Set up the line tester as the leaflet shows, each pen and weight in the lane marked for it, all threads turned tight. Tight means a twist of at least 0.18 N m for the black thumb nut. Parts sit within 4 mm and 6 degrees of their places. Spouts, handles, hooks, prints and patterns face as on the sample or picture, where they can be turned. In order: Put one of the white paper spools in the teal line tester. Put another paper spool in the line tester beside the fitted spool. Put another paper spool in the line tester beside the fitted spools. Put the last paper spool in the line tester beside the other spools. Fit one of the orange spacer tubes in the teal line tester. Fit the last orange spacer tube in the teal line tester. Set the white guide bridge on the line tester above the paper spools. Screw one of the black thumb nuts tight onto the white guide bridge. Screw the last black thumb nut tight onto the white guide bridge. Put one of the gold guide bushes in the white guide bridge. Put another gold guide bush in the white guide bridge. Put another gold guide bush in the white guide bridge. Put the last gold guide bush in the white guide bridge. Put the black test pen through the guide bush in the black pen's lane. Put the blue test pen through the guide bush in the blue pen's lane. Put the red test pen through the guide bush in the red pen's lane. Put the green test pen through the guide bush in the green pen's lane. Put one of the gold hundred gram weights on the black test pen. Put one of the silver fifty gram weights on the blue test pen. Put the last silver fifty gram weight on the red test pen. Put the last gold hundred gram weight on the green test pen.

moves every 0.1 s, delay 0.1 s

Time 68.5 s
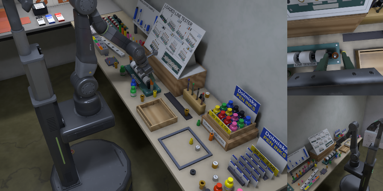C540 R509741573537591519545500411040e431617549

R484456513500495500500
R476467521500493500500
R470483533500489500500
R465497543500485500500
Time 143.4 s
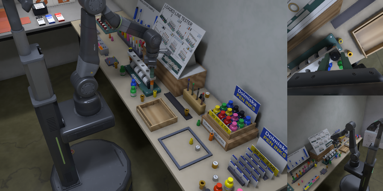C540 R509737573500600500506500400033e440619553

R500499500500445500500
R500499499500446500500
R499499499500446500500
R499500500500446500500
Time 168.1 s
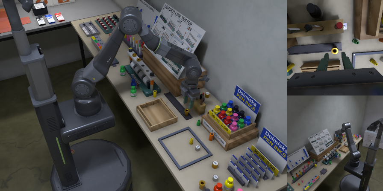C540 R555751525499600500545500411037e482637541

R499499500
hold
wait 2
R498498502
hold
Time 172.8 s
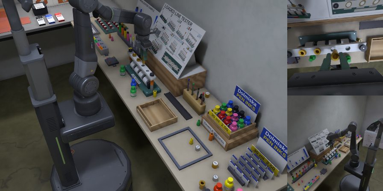C540 R496725598501600499545499411025e431618554

R499506502
hold
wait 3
R501500499
hold
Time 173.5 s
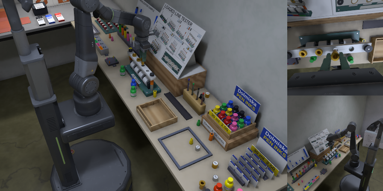C540 R496728599500600500545500411025e432618555

R500500499
hold
hold
R500504500501499500500
R500509500
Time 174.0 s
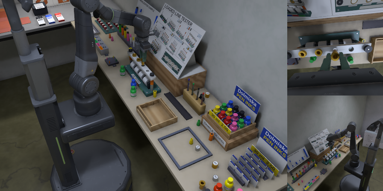C540 R496728599500600500545500411025e432618555

R500512500
R500511500
R500511500
R500511500
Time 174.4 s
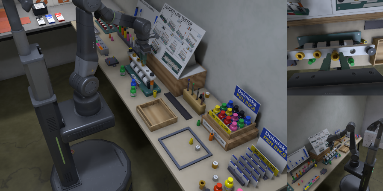C540 R496732599500600501546500411025e434619557

R500510500
R500509500
R500505500
hold
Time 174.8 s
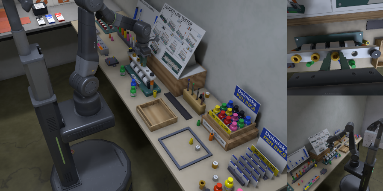C540 R496737599500600501546500411025e436619560

hold
R500501500500500500513
hold
hold
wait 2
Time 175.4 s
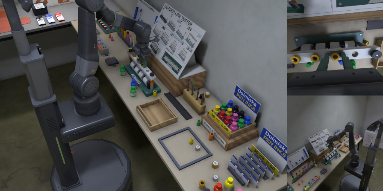C540 R496737599500600501546500411036e437619560

hold
R500495498
R501486497501500500500
R504480488
R508479473501499499500
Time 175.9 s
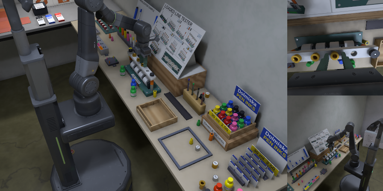C540 R496735599500600501545501411038e435619558

R514485458
R517492447500498500500
R519500443499497500500
R520504442499496500500
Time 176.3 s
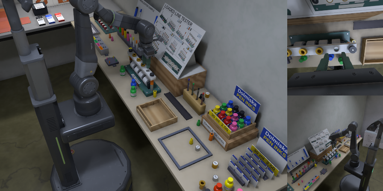C540 R502729583501600502547502412038e432617551

R520506442499496500500
R520507442499495500500
R520508442499494500500
R520508442499494500500
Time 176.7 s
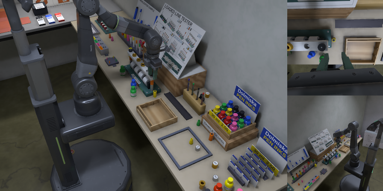C540 R510731558500600502553502415038e436618547

R520508442499494499500
R520507442499494499500
R520507442499494500500
R520508442499494500500
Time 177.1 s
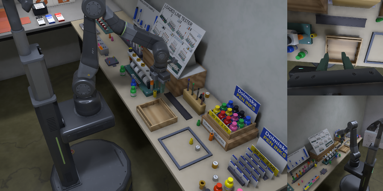C540 R519734534500600502560501420038e445620543

R520508442499494500500
R520507442499494500500
R520507442499494499500
R520508442499494499500
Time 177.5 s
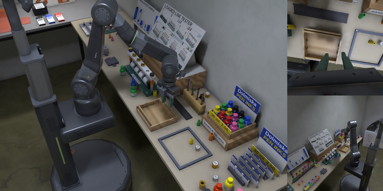C540 R527737509500600502567502425038e458624535

R520508442499494500500
R520507442499494500500
R520507443499494499500
R519507443499494499500
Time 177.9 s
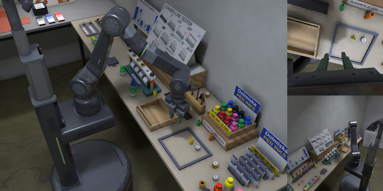C540 R536740484500600502573501432038e470631523

R519507443499494500500
R519507443499494500500
R519507444499495500500
R519506444500495499500
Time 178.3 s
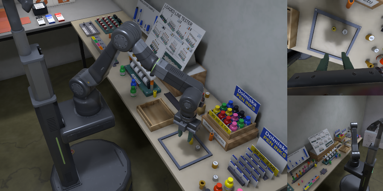C540 R545744459500600501579501439038e481642509

R519506444500496499500
R518507443499496499500
R518508445
R517510449499499500500
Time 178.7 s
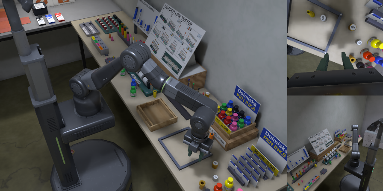C540 R553747434500600501583501444038e490658494

R514511459500499500500
R509512474
R504508487499500499500
R501503496
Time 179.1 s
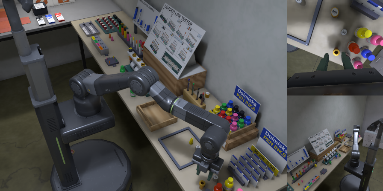C540 R559752416500600502584501446038e497678483

hold
hold
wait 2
R499498502
hold
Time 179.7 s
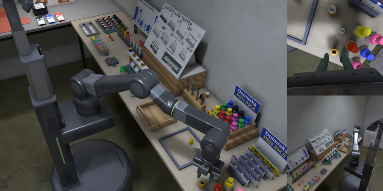C540 R560753415500600501584500445038e497679482

hold
R499499501
hold
R499500501
R498505500
R497511500
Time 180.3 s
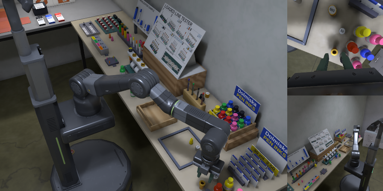C540 R560753416500600501584500445038e497679482

R496516500
R497517500
R498515500
R498511500
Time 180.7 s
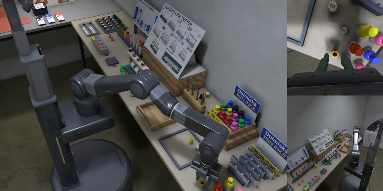C540 R559759415500600501584500445038e497680482

R499506501
R499501501
hold
hold
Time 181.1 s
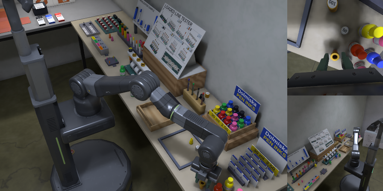C540 R559763415500600501584500445038e498681481

R499499500499500500481
hold
R499499501500500500500
hold
hold
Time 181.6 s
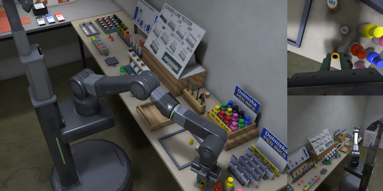C540 R559763415500600500584500445025e498681482

hold
R498495503
R497489508
R494482520
R489478535500501500500
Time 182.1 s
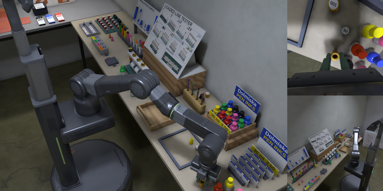C540 R558761416500600500584500445025e497679482

R484478547500502500500
R481480554500503500500
R480483557501503500500
R480484557501504500500
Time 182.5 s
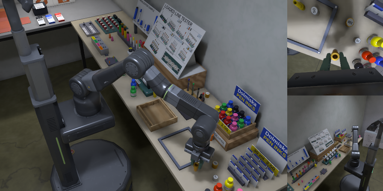C540 R553753435500600500582499443025e490658495

R480484557500506500500
R481484557500506500500
R481484558501506500500
R481484557501506501500
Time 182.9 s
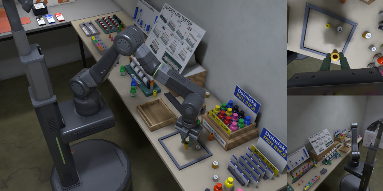C540 R545746459501600500578499437025e481642510

R480484557500506501500
R480484557500506500500
R480484558501507500500
R481484557501507500500
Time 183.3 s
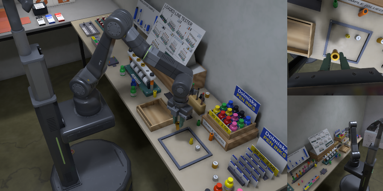C540 R537740484501600500572499430025e469630524

R481485557500506500500
R481485557500506500500
R481484558501506500500
R481484558501506500500
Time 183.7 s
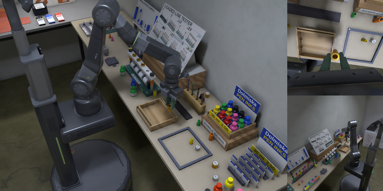C540 R528733508501600499564499423025e456623536

R481484557501506500500
R481484557501506500500
R481484558501506500500
R481485558500507501500
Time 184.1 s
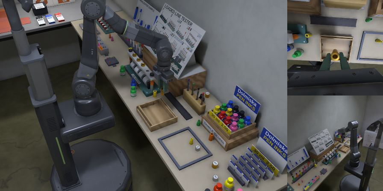C540 R520727533501600500557499418025e442619543

R481486558500506501500
R482487558501505500500
R482490558501505500500
R481493559501504500500
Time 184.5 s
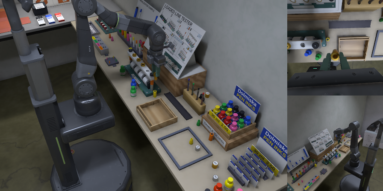C540 R512721558501600499550499413025e432617546

R482501556501503500500
R484510550
R489517537
R495520520
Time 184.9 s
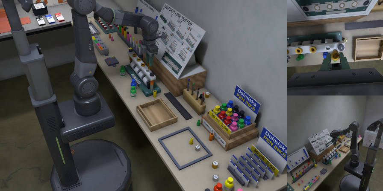C540 R505721578501600500545499411025e430617549

R499516507
R500507502500501500500
hold
R500499500500500500500
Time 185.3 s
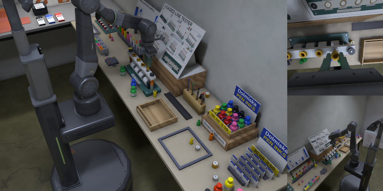C540 R503728586501600500545500411025e433618553

hold
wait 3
R500500499
R500500498
hold
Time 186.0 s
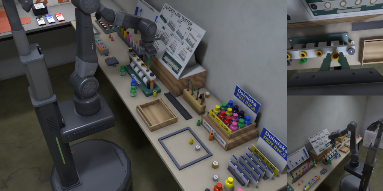C540 R503728586501600500545500411025e433618553

hold
hold
R499504499
R498508499
R498511499
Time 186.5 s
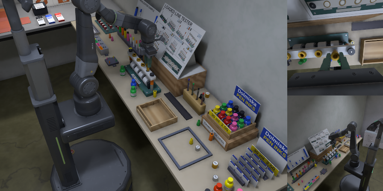C540 R503729586501600500545500411025e434618553

R499511500
R500511500
R500510500
R500510500
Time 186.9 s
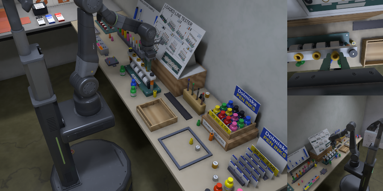C540 R503734586501600500545499411025e436618555

R500509500
hold
hold
R500501500500500500510
R500501500500500500507
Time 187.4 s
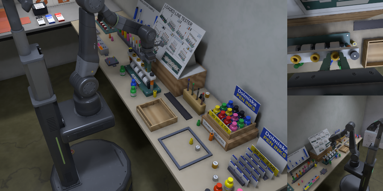C540 R503737586501600500545499411025e438619556

hold
hold
R500498499
R501490498
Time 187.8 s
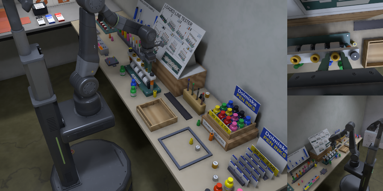C540 R503737586501600500545499411032e438619556

R504481496
R517475488
R532475478
R544481470
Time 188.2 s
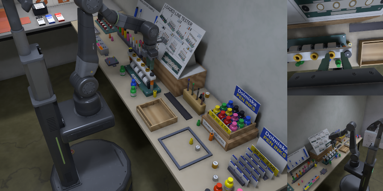C540 R508729582501600500545500411032e436618554

R549487466
R552492465
R552496465500500500500
R553497464
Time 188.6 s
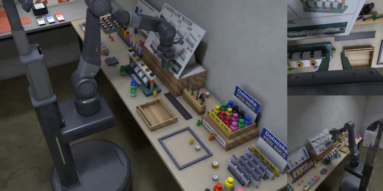C540 R529724568500600500545500411032e447621553

R553497464
R552497464
R551497465
R549499466
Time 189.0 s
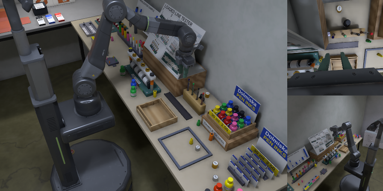C540 R552723553500600500545501411032e465627552

R545502469
R532506478
R519508487
R507505495
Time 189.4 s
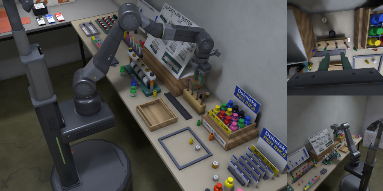C540 R569725541500600500545501411032e480636548

R501501499
hold
hold
hold
hold
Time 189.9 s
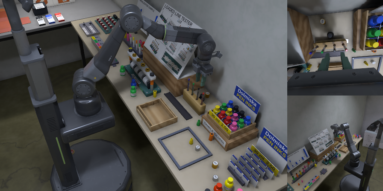C540 R571726540500600500545500411032e483638548

hold
R498499501
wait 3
R498508501500500501492
R498519501
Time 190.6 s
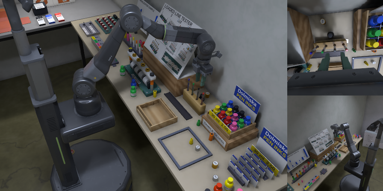C540 R570726540500600500545500411032e482637548

R499527501
R499528500
R498524500
R498517500
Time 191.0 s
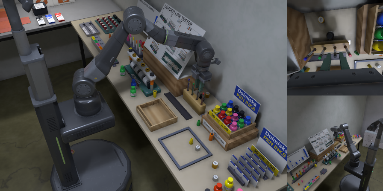C540 R570737541499600500545501411024e486640548

R499508500
R499502500
hold
hold
R499499501500500500497
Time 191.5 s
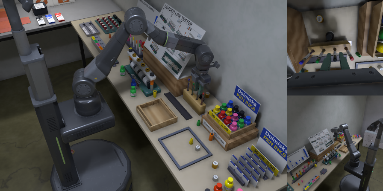C540 R570741540499600500545500411024e487641548

hold
hold
hold
R499499500500500499497
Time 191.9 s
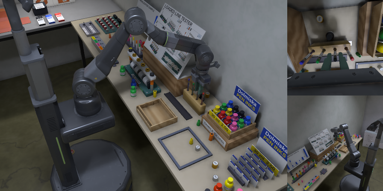C540 R570741541499600500545501411021e487641548

hold
R499498500500500500497
R499499500
R499499500500500500497
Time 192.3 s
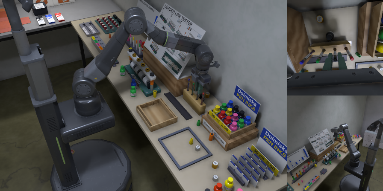C540 R570741541500600500545500411015e487641548

hold
R498499500500500500497
hold
R499499500499500500497
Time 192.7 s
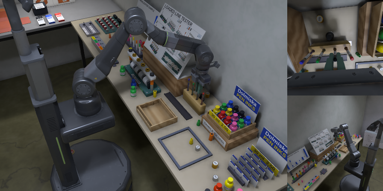C540 R570741541499600500545500411009e487641548

hold
R499498500
R499491500
R499480500
